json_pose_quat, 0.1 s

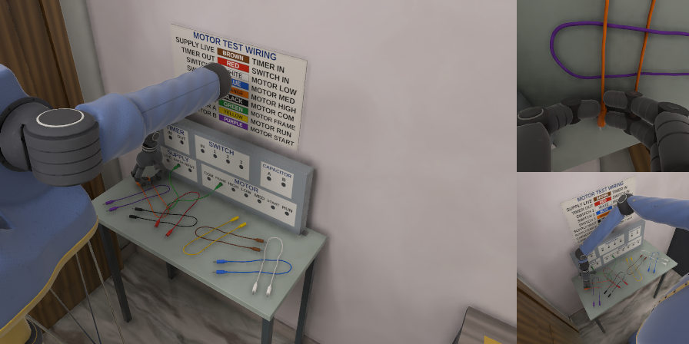R 723 123 8, -2 14 -99, -82 57 10, 4, tips 0 -15 158, 15 10 159, -15 13 160. Camera -417 -861 1178, 73 30 -61, 40 -91 3
{"arm": {"position": [0.723, 0.123, 0.008], "rotation": [0.021, -0.460, 0.885, 0.066], "gripper": 0.004, "thumb": [0.000, -0.015, 0.158], "index": [0.015, 0.010, 0.159], "middle": [-0.015, 0.013, 0.160]}}

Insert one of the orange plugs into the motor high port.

{"arm": {"position": [0.720, 0.123, 0.025], "gripper": 0.000, "thumb": [0.000, -0.012, 0.157], "index": [0.015, 0.008, 0.159], "middle": [-0.015, 0.010, 0.159]}}
